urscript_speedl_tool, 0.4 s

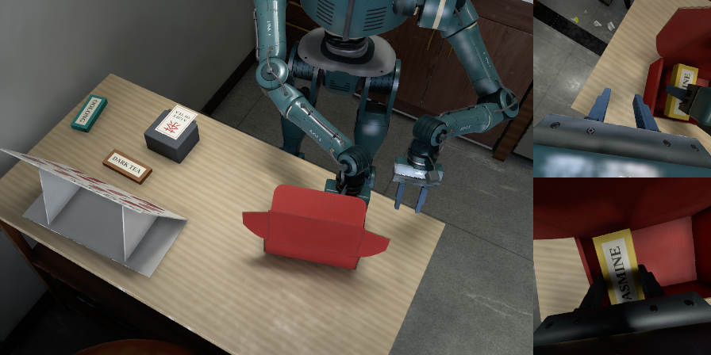R 203 1222 714, -6 97 -23, -97 -1 22, 55. L 365 1154 723, -10 90 -42, -98 -2 21, 40. Base. Camera 1314, 1 82 57, 100 -1 0

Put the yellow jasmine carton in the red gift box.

speedl(in_tool([-0.017, -0.020, 0.096, 0.00, 0.00, 0.00]), a=5) # right
rq_move(139) # right
speedl(in_tool([0.000, 0.000, 0.000, 0.00, 0.00, 0.00]), a=5) # left
rq_move(162) # left
set_base([0.000, 0.000, 0.000])
